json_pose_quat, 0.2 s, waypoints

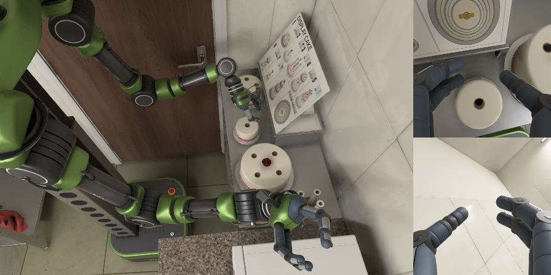R 615 -466 607, 13 -79 60, -75 -47 -46, 35, tips 0 -26 146, 12 26 147, -12 26 147. L 654 138 169, 60 -16 -78, -26 -96 0, 43, tips 0 31 145, 12 -29 147, -12 -30 147. Base. Camera 462 -544 1164, -3 51 -86, 99 -7 -8
{"right": {"position": [0.615, -0.466, 0.607], "rotation": [0.349, 0.236, -0.377, 0.825], "gripper": 0.035, "thumb": [0.000, -0.026, 0.146], "index": [0.012, 0.026, 0.147], "middle": [-0.012, 0.026, 0.147]}, "left": {"position": [0.654, 0.138, 0.169], "rotation": [0.044, 0.936, -0.125, 0.326], "gripper": 0.043, "thumb": [0.000, 0.031, 0.145], "index": [0.012, -0.029, 0.147], "middle": [-0.012, -0.030, 0.147]}, "base": [0.000, 0.000, 0.000]}

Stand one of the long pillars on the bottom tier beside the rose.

{"right": {"position": [0.658, -0.445, 0.571], "rotation": [0.313, 0.343, -0.348, 0.814], "thumb": [0.000, -0.027, 0.146], "index": [0.012, 0.026, 0.146], "middle": [-0.012, 0.026, 0.146]}, "left": {"thumb": [0.000, 0.030, 0.145], "index": [0.012, -0.030, 0.147]}}
